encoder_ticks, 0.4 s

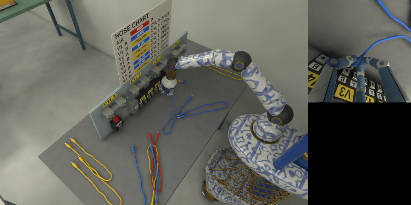R joints -2 47 18 70 -17 59 -76, 652 123 66, 12 1 -99, -14 99 -1, 7, tips 0 -15 146, 7 7 144, -5 7 143. Torso joints 505. Base. Camera 189 832 1042, 38 -48 -79, -78 -62 0
2028,2585,2258,2841,1852,2716,1182,7,0,-15,146,7,7,144,-5,7,143,505,0,0,2048

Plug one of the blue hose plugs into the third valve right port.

2026,2622,2257,2776,1851,2744,1167,0,0,2,136,-7,-5,133,6,-4,134,505,0,0,2048
